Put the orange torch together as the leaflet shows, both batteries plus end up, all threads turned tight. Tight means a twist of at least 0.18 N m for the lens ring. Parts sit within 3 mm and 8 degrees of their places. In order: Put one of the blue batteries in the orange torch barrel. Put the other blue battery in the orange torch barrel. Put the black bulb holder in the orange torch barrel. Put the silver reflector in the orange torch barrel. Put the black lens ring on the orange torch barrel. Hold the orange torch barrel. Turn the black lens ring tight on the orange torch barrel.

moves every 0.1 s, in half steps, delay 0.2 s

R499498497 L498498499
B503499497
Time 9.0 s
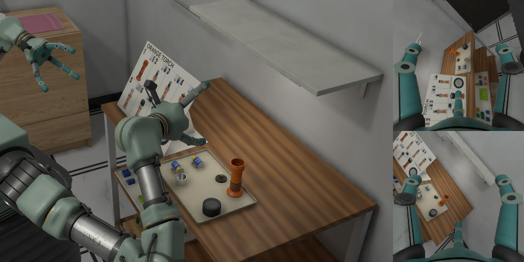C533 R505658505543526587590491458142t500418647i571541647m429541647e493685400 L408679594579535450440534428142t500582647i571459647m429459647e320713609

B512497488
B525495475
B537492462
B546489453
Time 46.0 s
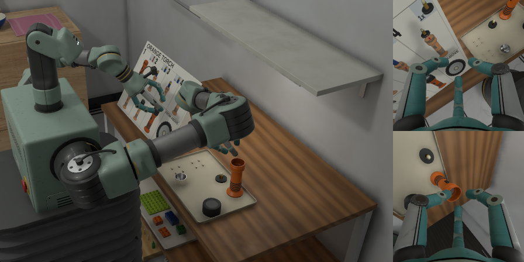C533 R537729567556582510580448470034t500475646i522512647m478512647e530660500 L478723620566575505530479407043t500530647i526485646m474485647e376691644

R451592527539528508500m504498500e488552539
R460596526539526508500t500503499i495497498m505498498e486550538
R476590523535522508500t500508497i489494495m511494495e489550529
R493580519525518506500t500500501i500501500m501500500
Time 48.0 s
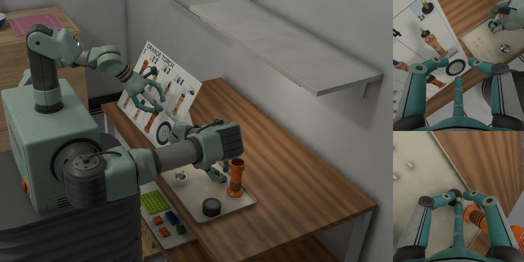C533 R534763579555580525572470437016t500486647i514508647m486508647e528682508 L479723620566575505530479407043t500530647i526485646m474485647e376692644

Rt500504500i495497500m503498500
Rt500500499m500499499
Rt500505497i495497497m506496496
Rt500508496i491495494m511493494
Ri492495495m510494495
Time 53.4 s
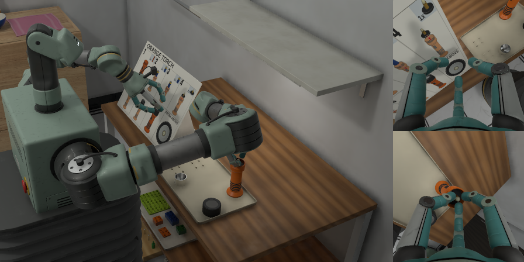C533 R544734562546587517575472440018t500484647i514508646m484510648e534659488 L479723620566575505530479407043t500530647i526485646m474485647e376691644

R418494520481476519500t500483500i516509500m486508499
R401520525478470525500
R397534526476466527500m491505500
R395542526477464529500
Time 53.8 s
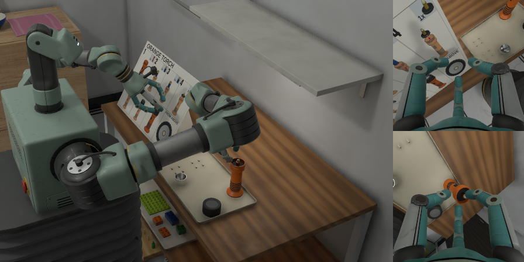C533 R534732565537592514583474450045t500469647i526515646m474515647e532657492 L478723620566575505530479407043t500530647i526485646m474485647e376691644

R395546526479464531500
R395548526481462531500
R395548526481462531500
R399552525483462532500
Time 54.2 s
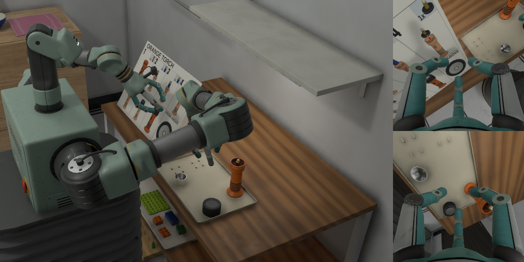C533 R518739569521597508593482469053t500466647i530517646m470517647e529661501 L479723620566575505530479407043t500530647i526485646m474485647e376691644

R407556524485464530500
R429560517490472525500
R450558510493480519500
R473544504
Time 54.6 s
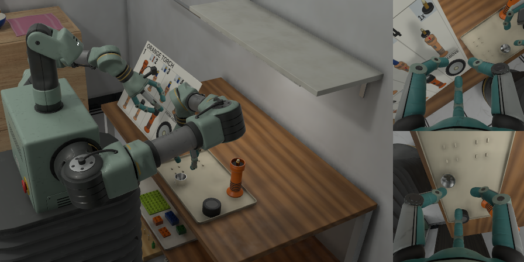C533 R504747573505600502599495488053t500466647i530517646m470517647e526668509 L478723620566575505530479407043t500530647i526485646m474485647e376692644

hold
hold
hold
hold
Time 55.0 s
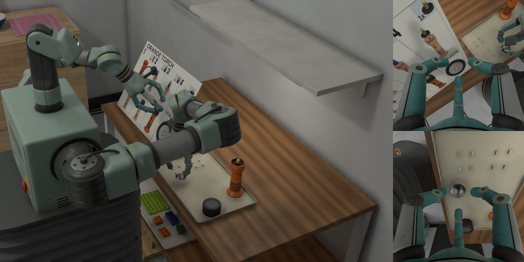C533 R500753574500600500600500493053t500466647i530517646m470517647e525673511 L479723620566575505530479407043t500530647i526485646m474485647e376692644

hold
R501516496500498500500
R501534496
R501548496
R499548496
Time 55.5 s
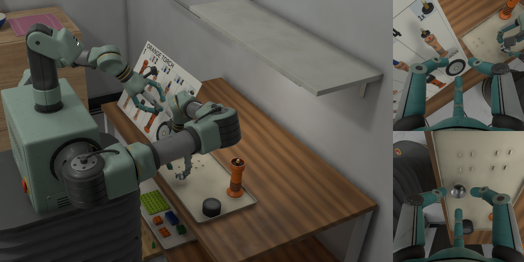C533 R500755573500600500600500494053t500466647i530517646m470517647e526674511 L478723620566575505530479407043t500530647i526485646m474485647e376692644

R499540496
R499532496t500505500i497498500m504498500
R498520498t500506500i496498500m504497500
R498512498t500506500i496498500m504497500
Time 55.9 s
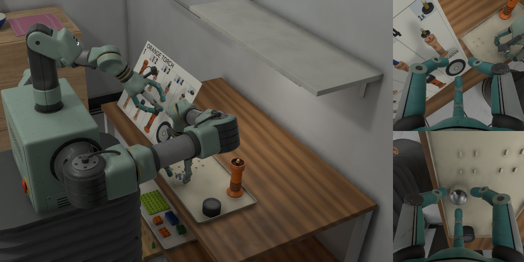C533 R500762573500600500600500494052t500467647i530517646m471517647e525679512 L479723620566575505530479407043t500530647i526485646m474485647e376692644

Rt500506500i496498500m504497500
Rt500506500i496497500m505498500
Rt500506500i496497500m505498500
Rt500503500i496497500m502499500
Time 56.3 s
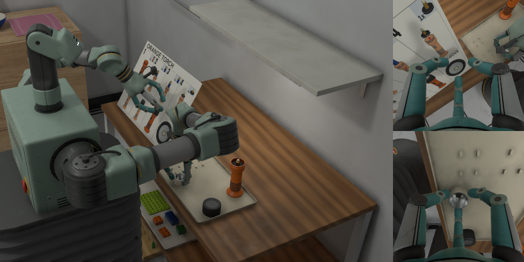C533 R500764573500600500600500494039t500474647i525515646m476514647e525680512 L479723620566575505530479407043t500530647i526485646m474485647e376692644

Rt500504499i497498499m504497499
R500498498t500507497i492495497m509494496
Rt500511495i488493494m513492494
Rt500508496i490495496m510494495
R500492498
R505468495
R515438492m510494496
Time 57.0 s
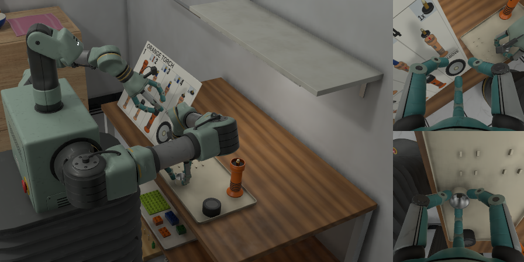C533 R500764573500600500600500494035t500477646i523514646m477513646e525680512 L479723620566575505530479407043t500530647i526485646m474485647e376692644

R536408487
R557390483
R574384479e519428458
R585384475e517428454
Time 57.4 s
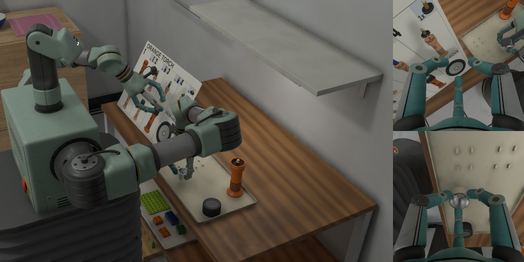C533 R504753572500600500600500494035t500477646i523514646m477513646e527673509 L479723620566575505530479407043t500530647i526485646m474485647e376692644

R593388474e516436452
R600394471
R610406469
R618420468
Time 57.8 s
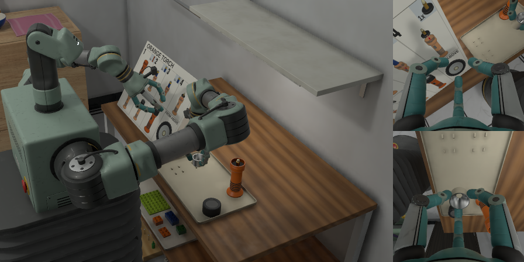C533 R518737569500600500600500494035t500477646i523514646m477513646e530662501 L479723620566575505530479407043t500530647i526485646m474485647e376691644

R623440466
R619458466
R600484471
R574502477
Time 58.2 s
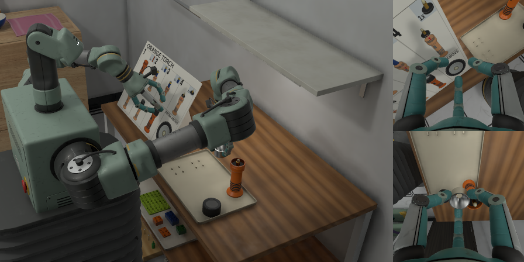C533 R536727565500600500600500494035t500477646i523514646m477513646e531657495 L479723620566575505530479407043t500530647i526485646m474485647e376691644

R545508485
hold
hold
R503500496500500498500
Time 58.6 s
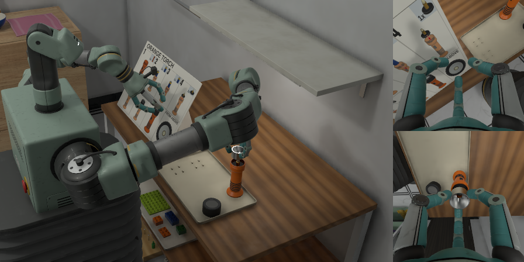C533 R545727562499600500600501494035t500477646i523514646m477513646e532658493 L479723620566575505530479407043t500530647i526485646m474485647e376691644

hold
hold
hold
hold
hold
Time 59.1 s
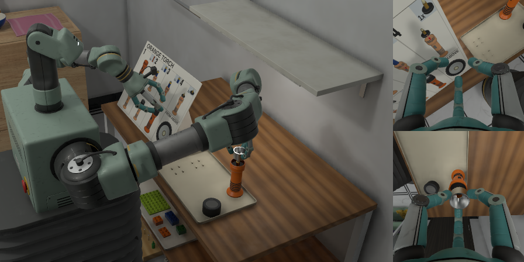C533 R546728562500600500600500494035t500477646i523514646m477513646e532658493 L479723620566575505530479407043t500530647i526485646m474485647e376691644

R496498497
R492502497
R490506496
R492510497
R496512497
R499512496
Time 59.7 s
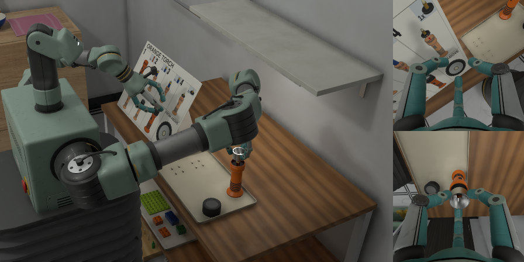C533 R545728562500600500600500494035t500477646i523514646m477513646e532658493 L479723620566575505530479407043t500530647i526485646m474485647e376691644

R499512496
R499512496
R498512498
R498512498
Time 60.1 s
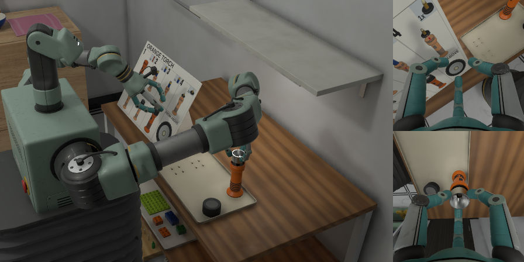C533 R545731562500600500600500494035t500477646i523514646m477513646e533660493 L479723620566575505530479407043t500530647i526485646m474485647e376691644

R498512498
R498512498
R499512496
R499512496
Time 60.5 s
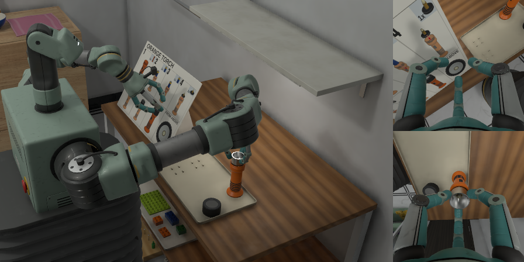C533 R545733562500600500600500494035t500477646i523514646m477513646e533661493 L479723620566575505530479407043t500530647i526485646m474485647e376691644

R498510498
hold
hold
hold
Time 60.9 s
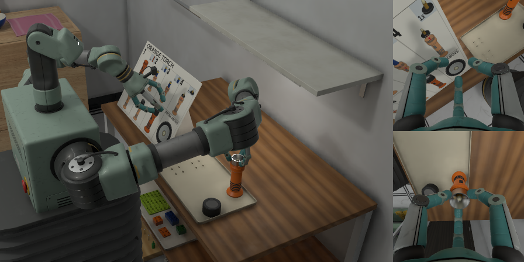C533 R545735562500600500600500494035t500477646i523514646m477513646e533662493 L479723620566575505530479407043t500530647i526485646m474485647e376691644

hold
Rt500504499i494496498m507497498
R499496496t500501500i498499500m502499500
R501494496t500499500i501501500m499500500
R499492496t500498500i502501500m498501500
R500488498t500497499i503502499m497502499
